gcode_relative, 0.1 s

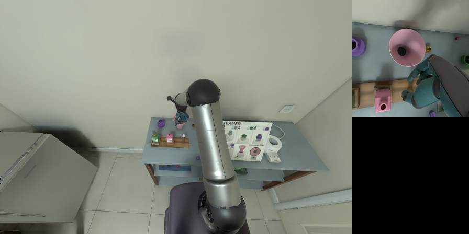R 578 142 169, -38 33 -86, 69 -52 -50, 11, tips 15 29 124, 15 66 126, 6 44 74, -10 41 66, -21 39 60. Base. Head 0 49. Camera 21 155 875, 66 0 -75, 0 -100 0

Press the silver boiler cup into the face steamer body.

G91 G1 X-3.4 Y-20.8 Z-6.3 A-3.5 B3.7 C-3.8 S11.1
